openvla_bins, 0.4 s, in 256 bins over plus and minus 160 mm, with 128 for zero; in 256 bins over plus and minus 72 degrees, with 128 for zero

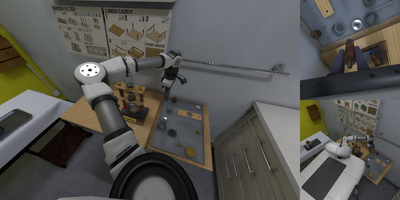R 113 -46 651, 0 68 73, -48 64 -59, 24. Base. Head 4 47. Camera 673, 0 -68 -73

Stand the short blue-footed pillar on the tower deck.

72 134 69 128 77 73 47 128 128 128 128 128
